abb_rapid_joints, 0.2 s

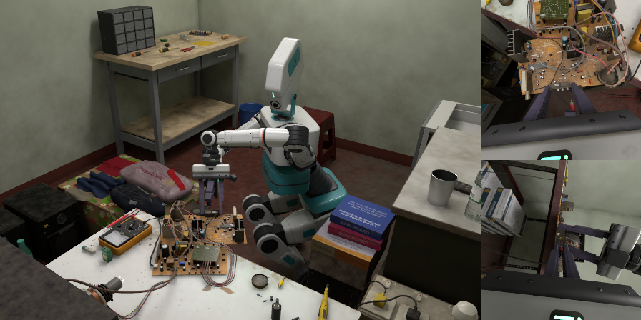R joints 67 -10 -76 75 -141 11 -66, 460 373 22, 24 97 0, 1 -1 100, 9. L joints -26 136 30 98 -74 89 110, 455 434 23, 7 41 -91, 99 -15 0, 53. Torso joints 19. Camera 597 1612 866, -18 -86 -47, -98 20 1
T_ROB_R: MoveAbsJ [66.6,-10.2,-76.4,75.1,-141.0,10.7,-66.2], vmax, fine, tool0;
T_ROB_R: g_MoveTo 9.2;
T_ROB_L: MoveAbsJ [-25.9,135.9,29.7,98.0,-73.8,89.2,110.2], vmax, fine, tool0;
T_ROB_L: g_MoveTo 53.5;
Set_torso [19.1];

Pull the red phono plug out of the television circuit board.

T_ROB_R: MoveAbsJ [66.6,-10.2,-76.3,75.2,-141.0,10.8,-66.2], vmax, fine, tool0;
T_ROB_R: g_MoveTo 0.2;
T_ROB_L: MoveAbsJ [-22.5,130.6,28.6,100.7,-77.7,89.1,103.4], vmax, fine, tool0;
T_ROB_L: g_MoveTo 43.5;
